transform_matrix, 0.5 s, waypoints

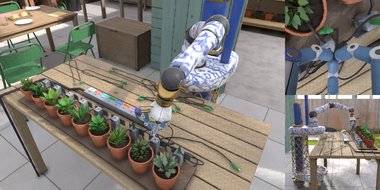R 652 127 135, 12 -20 -97, -88 -48 -1, 4, tips 0 -7 134, 11 7 130, -7 5 135. Base. Camera 1145 458 736, -64 -49 -58, -60 80 -1
matrix: 0.465 -0.877 0.118 0.652 -0.855 -0.480 -0.199 0.127 0.231 -0.008 -0.973 0.135; gripper: 0.004; thumb: 0.000 -0.007 0.134; index: 0.011 0.007 0.130; middle: -0.007 0.005 0.135
base: 0.000 0.000 0.000

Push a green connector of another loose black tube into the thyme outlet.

matrix: 0.465 -0.878 0.117 0.656 -0.855 -0.479 -0.200 0.107 0.232 -0.008 -0.973 0.191; gripper: 0.000; thumb: 0.000 -0.002 0.130; index: 0.011 0.006 0.130; middle: 0.000 0.000 0.130
